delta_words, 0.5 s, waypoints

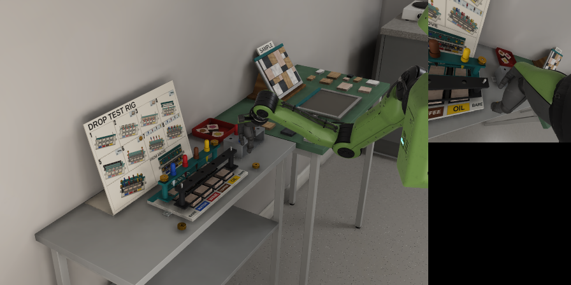R 105 873 1609, 0 100 0, -36 0 93, 24, tips 15 20 124, 15 75 125, 6 43 74, -10 40 66. Base. Camera 972, 0 47 88, 100 0 0

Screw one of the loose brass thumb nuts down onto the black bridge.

R right 40 down 61 away 35 cw 10 close 2t499501500i499499500m500500499r500500500 B500500500
